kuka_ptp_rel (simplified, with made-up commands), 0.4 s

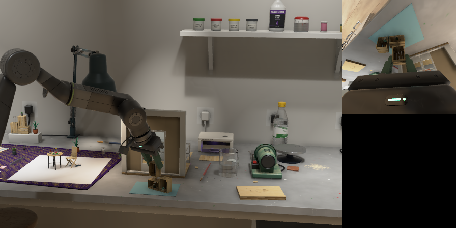R joints 48 36 70 16 48 -32, 475 -492 90, 46 -20 -86, 41 91 0, 33. Torso joints 237. Base. Camera -1122 -943 624, 95 23 -21, 24 -97 1

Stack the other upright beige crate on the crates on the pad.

PTP_REL {A1 0.43, A2 0.53, A3 -0.14, A4 0.34, A5 -0.25, A6 -0.68}
GRIP(30.6)
